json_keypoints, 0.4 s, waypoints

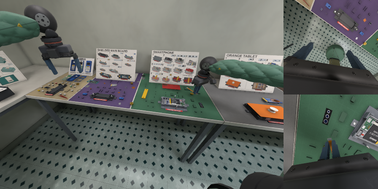R 632 -511 69, 0 0 -100, -28 96 0, 9. L 669 284 279, 0 0 -100, 0 -100 0, 110. Base. Camera 145 -17 485, 78 -14 -61, -17 -98 0
{"right": {"points": [632.3, -510.4, 189.3, 636.5, -524.6, 69.3, 628.4, -496.6, 69.2]}, "left": {"points": [669.8, 283.3, 398.7, 669.5, 218.6, 278.5, 669.4, 348.6, 278.8]}, "base": [0.0, 0.0, 0.000]}

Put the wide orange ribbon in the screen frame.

{"right": {"points": [599.3, -407.3, 185.7, 610.6, -415.4, 65.8, 589.0, -399.7, 65.7]}, "left": {"points": [669.7, 283.2, 398.7, 669.5, 218.5, 278.6, 669.5, 348.5, 278.9]}}
